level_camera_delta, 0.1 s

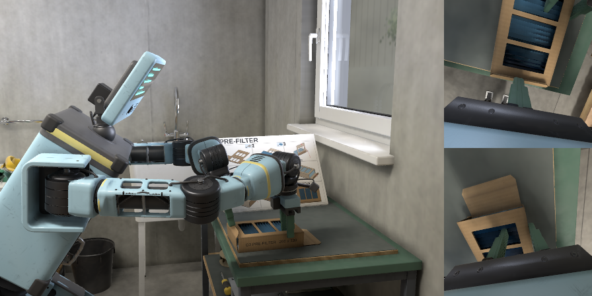R 192 469 1209, 6 100 6, 20 5 -98, 43. L 22 448 1228, 24 97 4, 20 -1 -98, 0. Base. Camera 1294, 0 17 98, 100 1 0

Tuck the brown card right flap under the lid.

R499520501496498501494 L506506502500500499500 B500500500
